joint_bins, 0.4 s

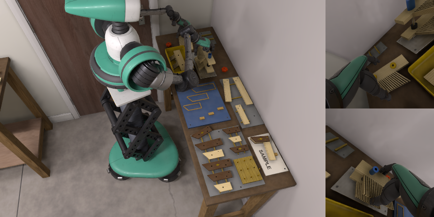R joints 48 0 -62 80 1 -92 73, 517 72 955, 6 -2 -100, 96 -26 6, 83, tips 15 -2 124, 24 95 126, 6 95 125, -10 43 56, -22 42 51. L joints 29 54 -36 85 66 -48 -10, 536 326 896, 0 -1 -100, -92 40 -1, 96, tips 15 12 123, 24 -106 124, 6 -106 125, -10 -41 66, -22 -39 59. Torso joints 362. Base. Camera -215 -915 2033, 23 54 -81, 89 -45 -4

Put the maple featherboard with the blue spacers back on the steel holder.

126 128 127 124 126 133 130 180 128 128 128 128 128 128 128 128 128 128 128 128 128 128 128 128 128 128 128 128 128 128 255 128 128 128 128 128 128 128 128 128 128 128 128 128 128 128 128 128 128 128
